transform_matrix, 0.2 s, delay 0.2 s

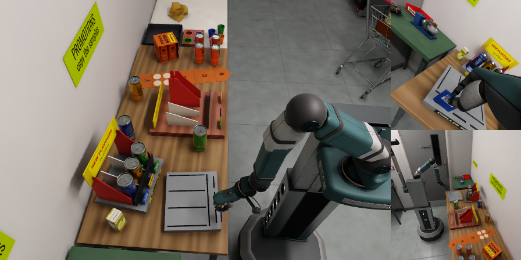R 134 -446 1021, 6 -4 -100, 6 -100 4, 0, tips 15 39 124, 16 54 126, 7 45 65. Base. Camera 601 -494 2110, -62 -7 -78, -11 99 -1
matrix: 0.997 0.058 0.056 0.134 0.060 -0.998 -0.035 -0.446 0.053 0.039 -0.998 1.021; gripper: 0.000; thumb: 0.015 0.039 0.124; index: 0.016 0.054 0.126; middle: 0.007 0.045 0.065
base: 0.000 0.000 0.000

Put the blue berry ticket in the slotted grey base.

matrix: 0.998 0.020 0.054 0.117 0.022 -0.999 -0.037 -0.452 0.053 0.038 -0.998 1.011; thumb: 0.016 0.044 0.122; index: 0.017 0.049 0.124
